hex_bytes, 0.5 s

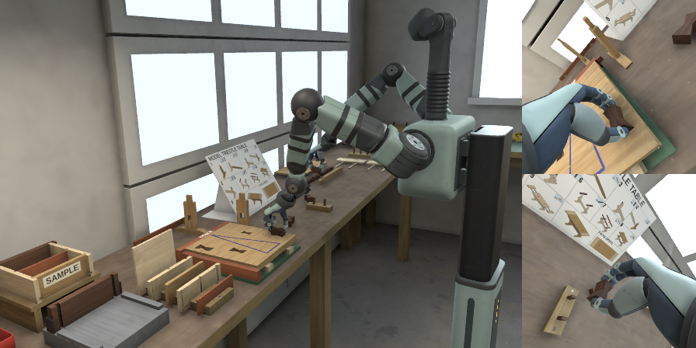R 217 454 1811, 0 100 0, -68 0 73, 28, tips 14 19 104, 20 60 105, 5 60 105, -9 36 46. L 37 569 1428, 10 99 6, 86 -6 -50, 36, tips 13 -15 105, 20 -63 105, 5 -63 105, -8 -36 47. Base. Camera 642, -1 25 97, 100 4 0

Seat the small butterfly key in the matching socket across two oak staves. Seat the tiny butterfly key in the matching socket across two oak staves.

7FC803802800800800D668008008008008008008008008008008008007DD8218128AD74A7FBBC27ED7F97F68008008008008008008007F4801800800800
